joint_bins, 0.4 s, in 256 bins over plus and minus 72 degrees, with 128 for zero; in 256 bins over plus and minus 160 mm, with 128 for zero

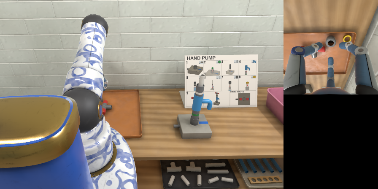R joints 3 63 21 66 -23 55 51, 645 84 854, 0 0 -100, 86 -51 0, 51, tips 0 -34 146, 29 17 147, -29 16 147. Torso joints 581. Base. Camera -340 -145 1442, 84 -3 -54, -4 -100 -1

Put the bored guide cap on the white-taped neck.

129 134 129 125 124 125 129 86 128 130 128 127 127 128 129 128 128 128 128 128 128
